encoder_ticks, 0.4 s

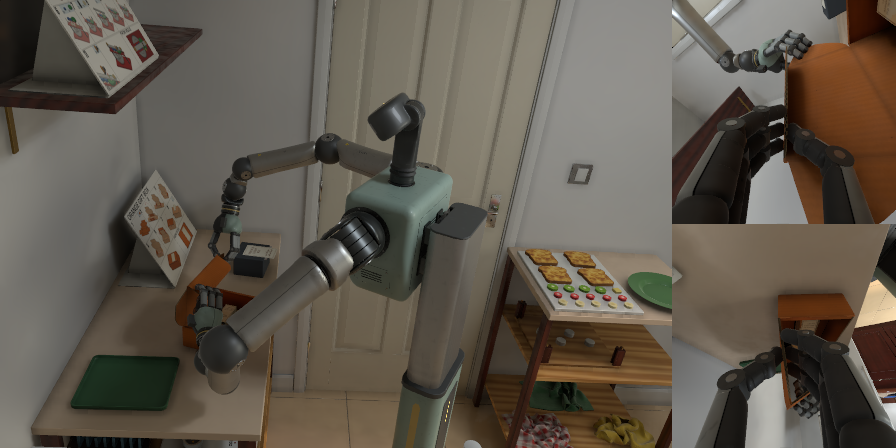R joints 94 15 -112 62 -53 38 -50, 628 -5 1013, -15 48 -86, -95 -31 0, 0, tips 0 -8 145, 23 6 146, 0 7 147, -23 8 146. L joints 41 60 -104 96 62 28 39, 528 198 1033, 66 -71 27, 50 15 -85, 0, tips 0 10 144, 23 -6 146, 0 -5 146, -23 -4 146. Torso joints 833. Base. Camera -411 1291 1972, 40 -80 -44, -87 -48 8
3120,2214,769,2752,1443,2486,1474,0,0,-8,145,23,6,146,0,7,147,-23,8,146,2514,2736,862,3138,2756,2362,2496,0,0,10,144,23,-6,146,0,-5,146,-23,-4,146,833,0,0,2048

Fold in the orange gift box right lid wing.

3120,2214,769,2751,1443,2487,1473,1,0,13,134,23,-7,140,0,-7,141,-23,-4,141,2592,2893,881,3382,2504,2172,2723,0,0,-9,133,23,9,138,0,5,141,-23,2,143,833,0,0,2048
